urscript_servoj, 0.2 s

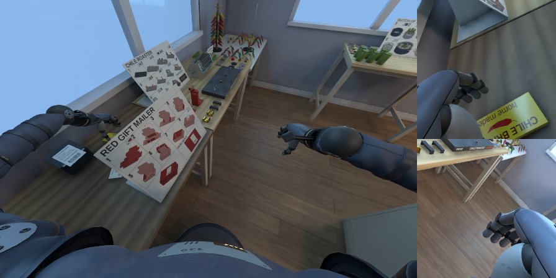R joints 61 74 -71 134 40 -68 69, 470 -256 964, 11 5 -99, 99 -1 11, 60, tips 15 10 124, 21 85 125, 4 85 125, -13 85 122, -27 87 109. L joints 39 72 -47 74 88 -45 -7, 552 536 865, -4 -9 -100, -100 3 3, 80, tips 15 0 125, 21 -95 126, 4 -95 125, -13 -95 121, -28 -96 106. Torso joints 699. Base. Head 5 52. Camera 125 6 1404, 61 5 -79, 9 -100 0
servoj([1.0731, 1.2853, -1.2373, 2.3465, 0.7012, -1.1809, 1.2068]) # right
rq_move(97) # right
set_thumb([0.015, 0.010, 0.124]) # right
set_index([0.021, 0.085, 0.125]) # right
set_middle([0.004, 0.085, 0.125]) # right
set_ring([-0.013, 0.085, 0.122]) # right
set_little([-0.027, 0.087, 0.109]) # right
servoj([0.6804, 1.2647, -0.8245, 1.2907, 1.5368, -0.7916, -0.1267]) # left
rq_move(43) # left
set_thumb([0.015, 0.000, 0.125]) # left
set_index([0.021, -0.095, 0.126]) # left
set_middle([0.004, -0.095, 0.125]) # left
set_ring([-0.013, -0.095, 0.121]) # left
set_little([-0.028, -0.096, 0.106]) # left
set_torso([0.699])
set_base([0.000, 0.000, 0.0000])
set_head([0.0879, 0.9059])

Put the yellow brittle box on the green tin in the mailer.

set_index([0.021, 0.084, 0.125]) # right
set_middle([0.004, 0.084, 0.126]) # right
servoj([0.6412, 1.2335, -0.8280, 1.2504, 1.5533, -0.7454, -0.1741]) # left
rq_move(44) # left
set_middle([0.004, -0.094, 0.125]) # left
set_little([-0.028, -0.096, 0.107]) # left
set_base([0.000, 0.000, 0.0004])
